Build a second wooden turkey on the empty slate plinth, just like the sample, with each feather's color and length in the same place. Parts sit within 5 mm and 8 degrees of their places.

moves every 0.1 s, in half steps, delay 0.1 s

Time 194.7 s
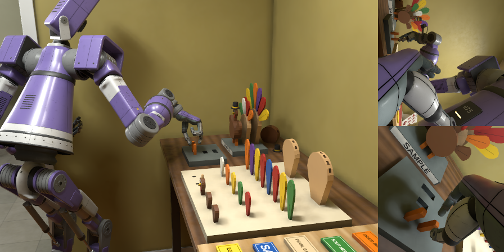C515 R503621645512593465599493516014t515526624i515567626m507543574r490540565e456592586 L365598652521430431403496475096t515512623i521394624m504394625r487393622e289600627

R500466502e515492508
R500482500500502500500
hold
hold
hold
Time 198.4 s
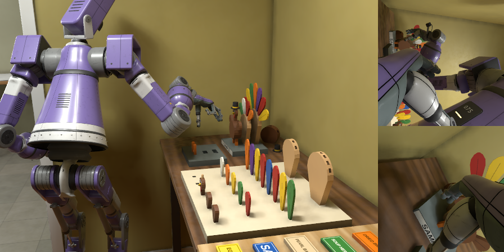C515 R522614693529591471585490551096t515488623i524606624m506607625r490540566e484597623 L380598655539430440414496449096t515512623i521394624m504394625r487393622e315600610

R558506548482470476500e439548564
R551508547476470475500e438542570
R544510548470470476500e437536576
R533510548468470476500e439528576
R523512547468472478500e442520569
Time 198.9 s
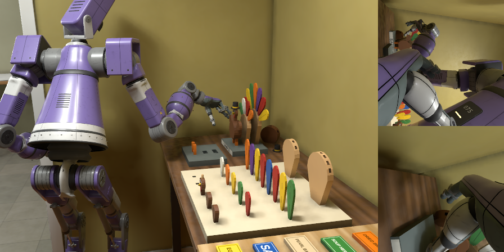C515 R538615705553578465567488573096t515488623i524606624m506607625r490540566e469608641 L380598655539430440414495449096t515512623i521394624m504394625r487393622e315600610

R512510543471476482500e452512558
R505504536478482485500e464506544
R502504524486488490500e476502528
R500502512493494495500e488500512
Re496500503
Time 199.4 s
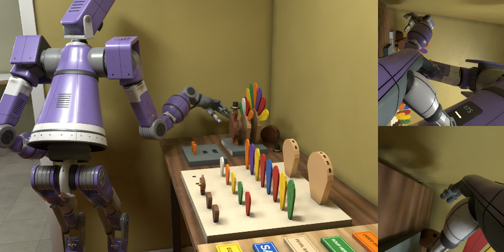C515 R542617715570560461550498586096t515488623i524606624m506607625r490540566e458611655 L380598655539430440414495449096t515512623i521394624m504394625r487393622e315600610

hold
hold
R518504499497502496500t500503501i500492501m500496500
R540510500495504491500t500508501i500487501m500491500
R561516501492506485500t500511501i500485501m500488500
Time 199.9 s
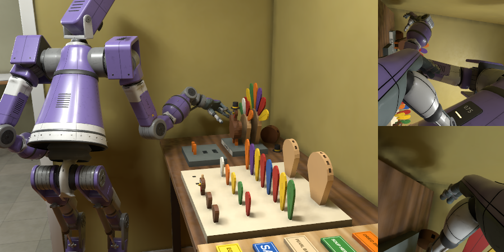C515 R544617715571557459550499586096t515489624i524601625m506604625r490540566e458611655 L380598655539430440414496449096t515512623i521394624m504394625r487393622e315600610

R575520503489508483500t500512500i500487500m500488500
R581522502489508481500t500511500i500494500m500488500
R583524500489510481500t500506500i500495500m500490500
R578522494489512483500t500506500m500495500
R572518491492512487500m501500500
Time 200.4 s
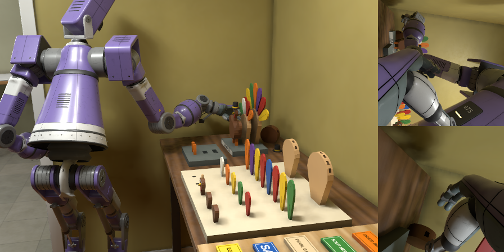C515 R565622715575541448558499582065t515506624i524585625m506586625r490540566e468606661 L380598655539430440414495449096t515512623i521394624m504394625r487393622e315600610

R561516487495514493500t500508500i500496500m500498500r500500498
R556516482497514496500t500501500i500499500m500499500r500499500
R546512481500514498500i500501500r500500501
R536510483500512500500t500498500r500500501
R519506489500508500500
